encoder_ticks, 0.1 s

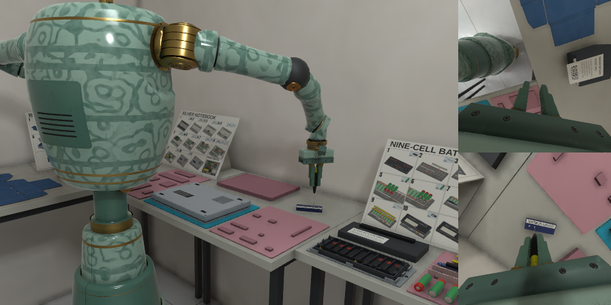R joints 76 55 -115 58 119 -62 -20, 459 -510 103, -1 -2 -100, -62 78 -1, 12. L joints 42 90 -71 131 90 -79 18, 265 386 199, 1 0 -100, 76 64 1, 22. Torso joints 467. Base. Camera -843 -793 506, 88 42 -22, 43 -90 1
2914,2670,743,2708,3401,1337,1822,12,2526,3068,1238,3536,3070,1153,2256,22,467,0,0,2048

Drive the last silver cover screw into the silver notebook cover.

2906,2667,745,2701,3402,1342,1816,0,2526,3067,1238,3535,3070,1153,2255,22,467,0,0,2048
